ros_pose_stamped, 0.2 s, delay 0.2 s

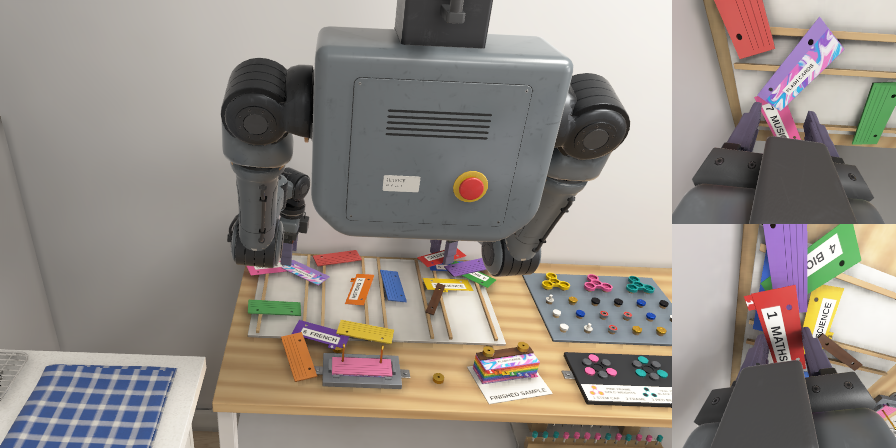R 517 -180 835, 2 -1 -100, -89 -46 -1, 49. L 502 233 828, 1 5 -100, -99 13 0, 62. Base. Camera -809 143 1692, 86 -2 -51, 0 -100 5
right_pose: {position: {x: 0.5172, y: -0.1797, z: 0.8355}, orientation: {x: -0.854, y: 0.520, z: -0.009, w: 0.002}}
right_gripper: {position: 0.0491}
left_pose: {position: {x: 0.5015, y: 0.2327, z: 0.8280}, orientation: {x: -0.660, y: 0.751, z: 0.014, w: 0.019}}
left_gripper: {position: 0.0623}
base: {forward: 0.0000, left: 0.0000, turn_left: 0.000}

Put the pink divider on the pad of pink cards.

right_pose: {position: {x: 0.4734, y: -0.1960, z: 0.8626}, orientation: {x: -0.854, y: 0.520, z: -0.007, w: 0.001}}
right_gripper: {position: 0.0432}
left_pose: {position: {x: 0.5080, y: 0.2651, z: 0.8276}, orientation: {x: -0.823, y: 0.564, z: 0.032, w: 0.054}}
